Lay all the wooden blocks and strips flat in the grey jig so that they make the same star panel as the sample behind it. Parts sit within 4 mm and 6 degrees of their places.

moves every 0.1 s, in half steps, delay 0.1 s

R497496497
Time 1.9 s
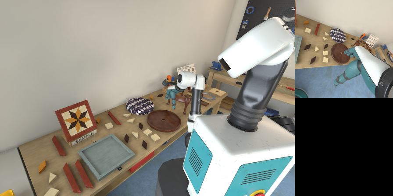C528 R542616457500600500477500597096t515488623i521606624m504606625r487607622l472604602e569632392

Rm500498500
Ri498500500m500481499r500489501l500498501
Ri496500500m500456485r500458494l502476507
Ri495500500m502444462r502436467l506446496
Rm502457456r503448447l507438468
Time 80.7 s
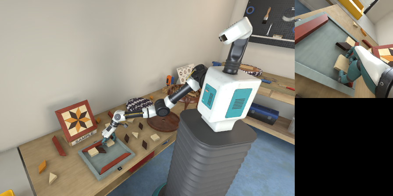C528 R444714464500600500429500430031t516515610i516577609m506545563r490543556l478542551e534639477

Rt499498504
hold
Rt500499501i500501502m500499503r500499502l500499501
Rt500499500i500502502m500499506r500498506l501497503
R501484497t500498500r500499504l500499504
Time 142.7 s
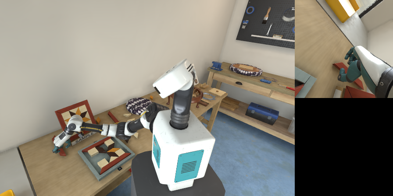C528 R372709437486598512432500426022t517521607i517572608m507544574r490540566l479539560e474666444

R479514507504514503500
R495504503
hold
hold
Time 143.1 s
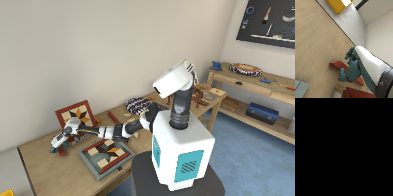C528 R368712438486598515426500432022t517521607i517572608m507544574r490540566l479539560e470666439

hold
hold
R504496500
hold
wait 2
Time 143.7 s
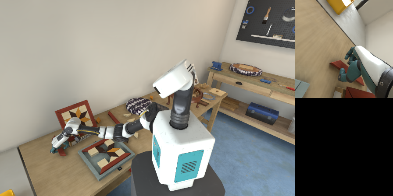C528 R369712439486598515426500432022t517521607i517572608m507544574r490540566l479539560e470666439

R502508499
R500522500
R502528499
R502524499t501505500i501495500
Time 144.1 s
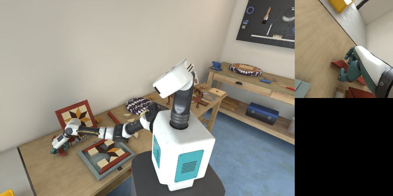C528 R368715439486598515426500432022t517521607i517572608m507544574r490540566l479539560e470666438

R502514499
R502504499i501495500
R502498499t500503500i500495500
Rt500499499i500498499
Rt500502498i501497498m500500498r500500498l500500498
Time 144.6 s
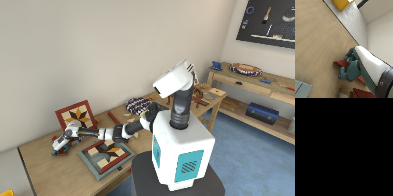C528 R368718439486598515426500432015t517525607i517567608m507544574r490540566l479539560e470666437

Rt500504498i501495497m500500497r500500497l501500497
Rm500500497
R512494488t500506498i501494498m500500497r500500497l501501497
R527494472i501493498m500500497r500500497
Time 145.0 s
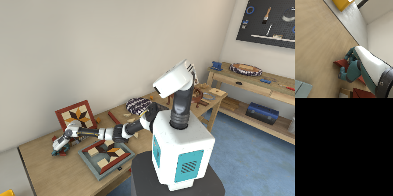C528 R368718439486598515426500432015t517526606i518566607m507544571r490540563l479539557e470666437

R542494458t500505498m500500497l500500498
R546494452m500500497r500500497l500500498
R546496452
R546496452m500500497r500501497l500501498
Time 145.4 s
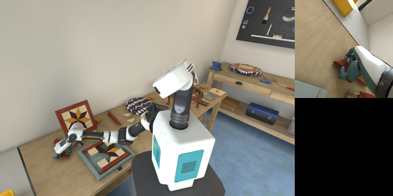C528 R376718431486598515426500432014t517526606i518566608m507544567r491540560l479540554e477671438

R546496452
R544496453m500500497l500501498
R544498453r499501498
R546498452
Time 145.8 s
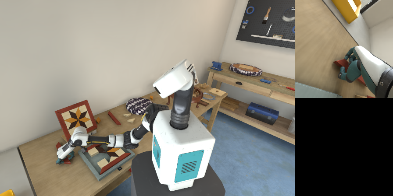C528 R384718422486598515426500432014t517526606i518566608m507544564r491541558l479541552e485677436

R536496463t500502499i500496499r500501500
R519496480t499500500i500499500m500500501r501499501l500500501
R506496493t500498500i500502500
Rt500495500i500504500
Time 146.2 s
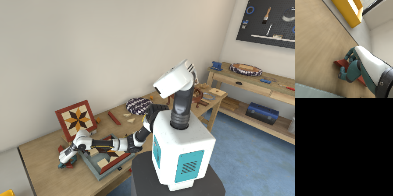C528 R390718416486598515426500432015t517526607i517567608m507544564r491541557l478541552e491680433

Rt499494501i499506499m500500503r500500502l500500502
Rt499495500m500499506r499499502l500500503
Rt499498500m500500506r499501505l500500503
Rt500500499m500500506r499500504l501498505
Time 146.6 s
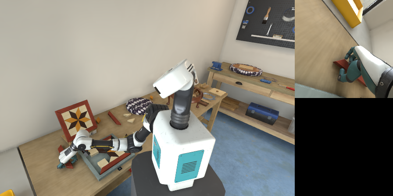C528 R390718416486598515426500432024t516520607i517573607m507543569r490540559l478541554e491680432

Rr500500503l501498503
Rm500500503r500500502l501499503
Rt500501500r500500502
Rr500500502
Rr500500502l500500501
R502494499
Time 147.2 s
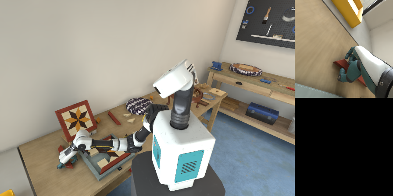C528 R390718416486598515426500432023t517521606i516573607m507544574r490540565l479539559e491680433

R502488499
R502480499
R502470499
R500466500t500501500
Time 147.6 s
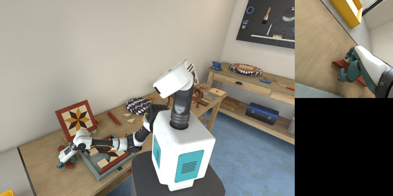C528 R390716416486598515426500432023t517521606i516573607m507544574r490540566l479539560e491680433

R490466511496498497500t500503499i500498499
R475470527489498492500t500502500i500498500
R455478550482500486500t500502500
R443486566480504481500t500504499i500496499m500500497r500500498l500500498
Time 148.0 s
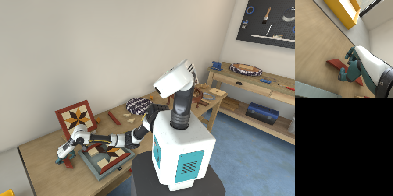C528 R386710419489599511427499432020t517523606i517572607m507544574r490540566l479539560e487677437

R445490563483504482500t500500499i500499500m499500500r500499500l501500500
R460492547488504488500t500502499i500497499m500500499r500500499l500500499
R480494523t500498501i500502501m500500502r500500501l500500501
hold
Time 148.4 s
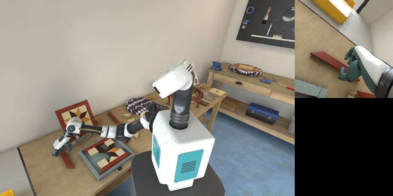C528 R377710430500600500425500434017t517525605i517569607m506544573r490540565l479539559e474667441

R502496499500500500500r500500501
hold
hold
hold
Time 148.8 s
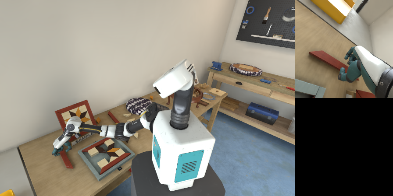C528 R377709431500600500425500434019t517523606i517571607m506544574r490540566l478539559e472666442

R504520498
R505540497
R505544497
R501526497t501505500i500495500
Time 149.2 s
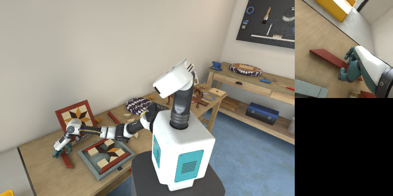C528 R377715431500600500425500434019t517523606i517571607m506544574r490540566l479539559e472667440

R501512497
hold
Rt500498500i500499500
R502498499t500500499i501498499m500500499r500500499
Rt500502498i501495498m500500497r500500497l500500497
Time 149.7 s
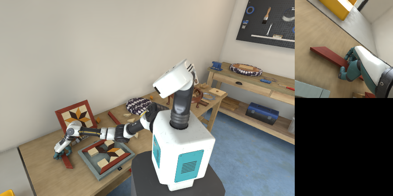C528 R377718430500600500425500434015t517526606i517568608m506544574r490540566l479539559e472667439

Rt500505498i501494498l501500497
Rm500500497r500500497
R504484498t500506499i500494499m500500497r500500497l501501498
R504464498i501494498m500500497l501501498
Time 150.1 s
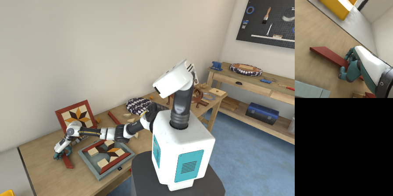C528 R377718430500600500425500434014t517526606i518567607m506544571r490540563l479539557e472667439

R510442498i501493498m500500497r500500497l500500498
R523428493500502500500t501507498m500500497r500500497l500500498
R543424489500506500500
R564428481500508500500m500500497r500501497l500501498
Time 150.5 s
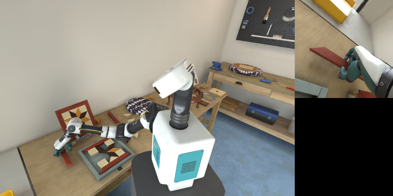C528 R378709430500600500425500434014t517526607i517566608m506544567r490540560l479540554e474667443

R583450475500510500500
R597480470500512500500m500500497l500501498
R602506468499512498500
R602514468497512499500t500507497m500501498r499501499l500501499
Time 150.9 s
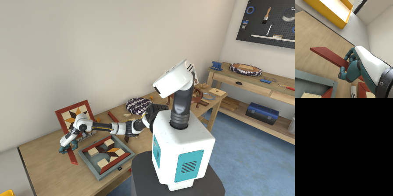C528 R393700426499600501421500439014t517526607i517566608m506544564r490541557l478541552e488668454

R600514469497512499500
R603514470499512498500
R593512472500512500500r500502499
R573510477500510500500
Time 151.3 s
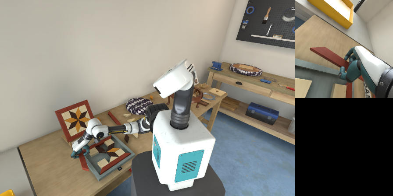C528 R413703420500600500416500446014t517526607i517566608m506545562r490542556l478542551e506668462

R546506485
R523502492
hold
hold
